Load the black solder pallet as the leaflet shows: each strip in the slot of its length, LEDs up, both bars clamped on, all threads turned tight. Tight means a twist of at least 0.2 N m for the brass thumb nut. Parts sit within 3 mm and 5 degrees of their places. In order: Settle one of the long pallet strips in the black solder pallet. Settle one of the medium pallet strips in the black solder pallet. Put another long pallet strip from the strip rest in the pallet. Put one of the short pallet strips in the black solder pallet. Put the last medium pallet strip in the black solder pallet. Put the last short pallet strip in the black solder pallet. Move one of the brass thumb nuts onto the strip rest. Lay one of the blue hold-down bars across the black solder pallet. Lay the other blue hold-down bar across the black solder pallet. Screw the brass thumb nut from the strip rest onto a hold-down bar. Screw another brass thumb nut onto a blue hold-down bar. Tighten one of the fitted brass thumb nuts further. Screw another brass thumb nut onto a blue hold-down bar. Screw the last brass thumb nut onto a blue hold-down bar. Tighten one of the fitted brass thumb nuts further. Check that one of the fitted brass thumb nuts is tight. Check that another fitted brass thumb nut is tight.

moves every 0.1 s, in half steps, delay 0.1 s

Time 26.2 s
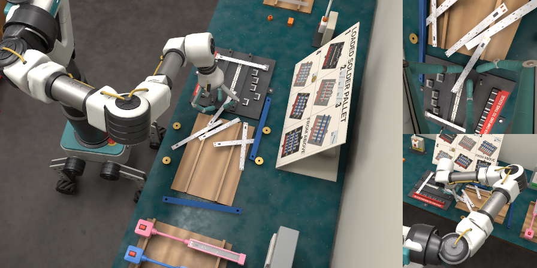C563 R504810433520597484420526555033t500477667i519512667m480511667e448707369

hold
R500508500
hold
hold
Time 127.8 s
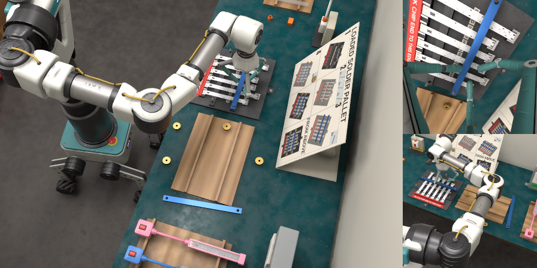C563 R524806451501600501590500457038t500475668i522512667m478513667e456731386

R477496336498558501500e441500390
R479496335498560501500e435500397
R479496335500560500500e434500404
R479496335501560502500e430498410
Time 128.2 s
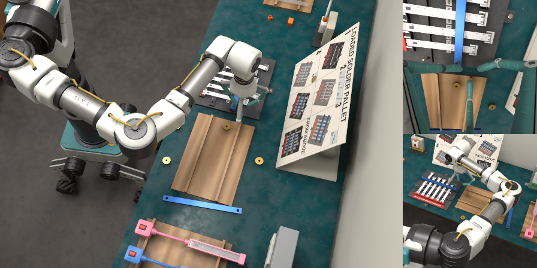C563 R521805425501600501573500431037t500475668i521513667m478513668e447731368

R478498334499560503500e432500420
R478498334498560501500e432498427
R478498334498558501500e433496433
R476496334498558501500e433496439
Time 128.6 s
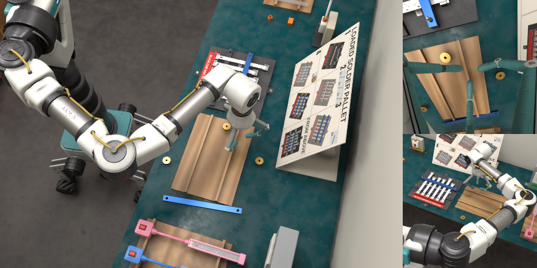C563 R518805398501600501546501411037t500475668i521513667m478513668e436730354

R476496334500560500500e438496446
R478498334500560500500e441496453
R479498335498560501500
R479500346498556501500
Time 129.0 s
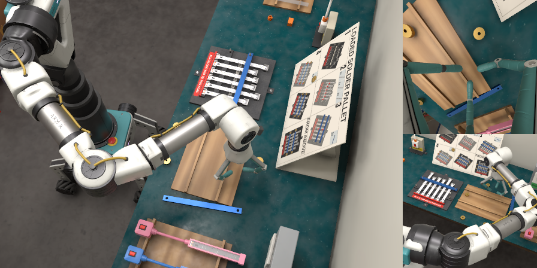C563 R514805371501600501515501401037t500475668i521513667m478513668e425729344

R481502363497550499500
R484510396497538499500
R489516428497526499500
R493514464
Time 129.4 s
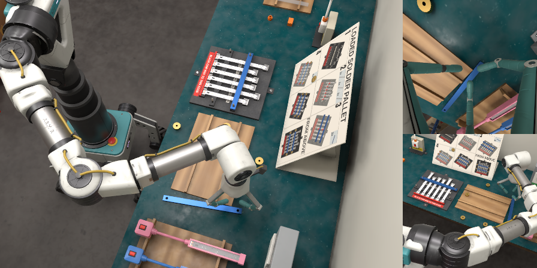C563 R512806348501600500486500401037t500475668i521513667m478513668e419730340

R496506484
hold
hold
R499498503500500500500
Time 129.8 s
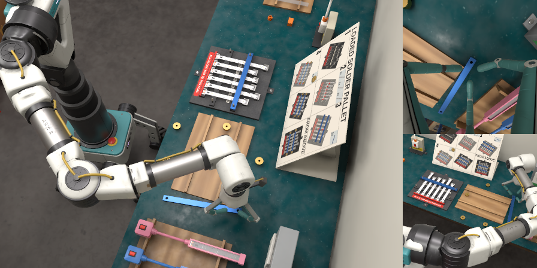C563 R511808343501600500481500402037t500475668i521513667m478513668e418730339

hold
hold
R501512502
R503526501
R503538501501500502500
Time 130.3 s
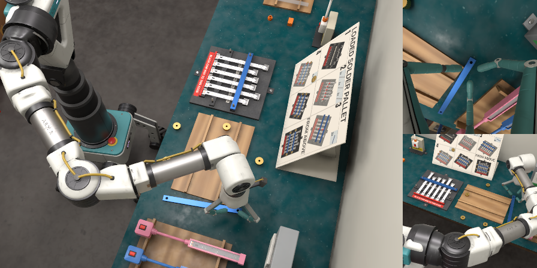C563 R511809343501600500481500402037t500475668i521513667m478513668e418731339

R503542501e511514511
R501536502
R499530503
hold
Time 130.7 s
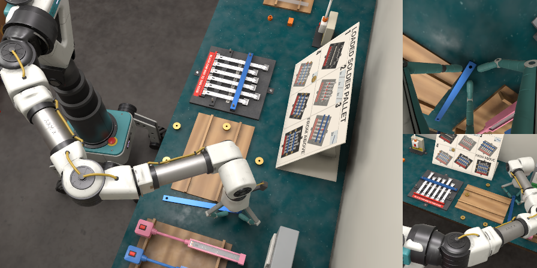C563 R512815343500600500480500402037t500475668i521513667m478513668e420733341

hold
hold
hold
Rt500505500i495497500m505497500
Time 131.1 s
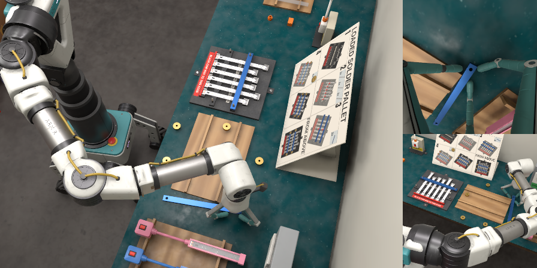C563 R512817343500600500481500402037t500475667i521513667m478513668e420733341

Rt500511500i491494500m510494500
Rt500511500i490494500m510494500
Rt500500499i499499498m501499498
Rt500502496i497497495m502496495
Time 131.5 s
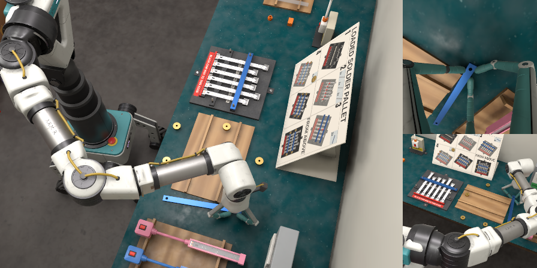C563 R512817343500600500481500402022t500482668i514510668m486510669e420733341

Rt500506495i495495494m505494494
Rt500506497i496496497m505495497
Rt500508497i496495499m505494498
hold
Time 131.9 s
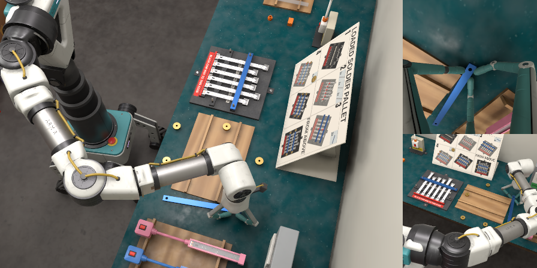C563 R512818343500600500481500402020t500482665i512509665m488509665e420733341

Ri497494499
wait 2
R493496488500506500500
R488496472500514500500i498493498m502493498
R483496459500518500500
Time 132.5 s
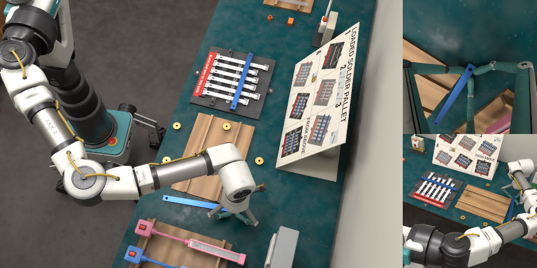C563 R512818343500600500480500402018t500482666i512509666m489509666e420733341

R483496459500520500500
R488496471i496496497m505496497
hold
hold
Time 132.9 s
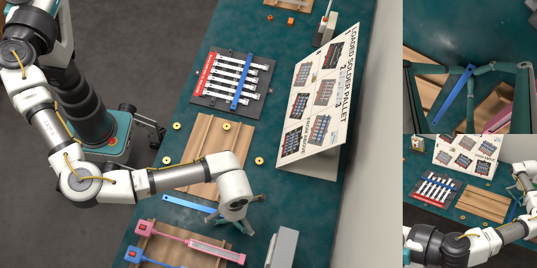C563 R510818337500600501471500404018t500482666i511509666m489508666e418733340

R497496499
hold
Ri497494497m502495497
hold
hold
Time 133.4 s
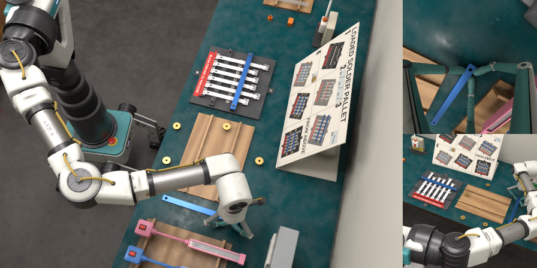C563 R509818336500600500469500405017t500482666i510509665m491509665e417733339

hold
R499494503
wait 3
R497496503
Ri498493497m501494497
hold
Rt500504498i499497499m501497499
